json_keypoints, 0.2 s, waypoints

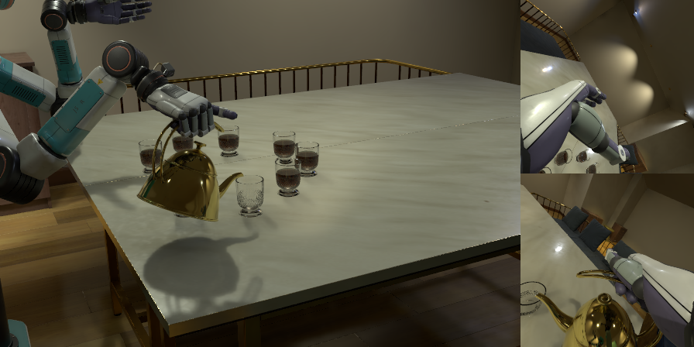R 476 -674 184, 28 -15 -95, 46 -85 27, 0, tips 54 100 78, 21 31 63, 5 27 57, -11 24 49, -26 28 52. L 524 4 419, 57 -81 17, -82 -55 12, 93, tips 15 10 122, 21 -103 119, 4 -105 123, -13 -106 119, -28 -101 98. Camera 89 -1775 521, 39 86 -32, 91 -42 -3
{"right": {"points": [442.7, -656.1, 298.3, 471.3, -665.6, 181.7, 480.4, -682.6, 187.1], "thumb": [54.0, 100.1, 77.8], "index": [21.2, 30.7, 62.5], "middle": [5.3, 27.3, 57.3], "ring": [-11.0, 24.5, 49.0], "little": [-26.1, 27.7, 52.4]}, "left": {"points": [455.8, 101.1, 398.6, 477.3, -27.0, 426.0, 570.4, 35.8, 412.5], "thumb": [15.0, 9.7, 122.0], "index": [21.3, -103.4, 119.1], "middle": [4.0, -104.9, 122.9], "ring": [-12.6, -105.6, 119.4], "little": [-28.4, -101.5, 98.4]}}

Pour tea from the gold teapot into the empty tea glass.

{"right": {"points": [449.6, -652.9, 302.3, 474.7, -663.1, 185.0, 484.0, -680.0, 190.2], "thumb": [54.1, 100.2, 77.7], "index": [21.6, 32.6, 58.6], "middle": [5.2, 30.2, 55.1], "ring": [-11.8, 27.1, 46.9], "little": [-26.6, 28.5, 50.4]}, "left": {"points": [456.6, 103.1, 398.4, 478.1, -24.9, 425.9, 571.2, 37.8, 412.4]}}
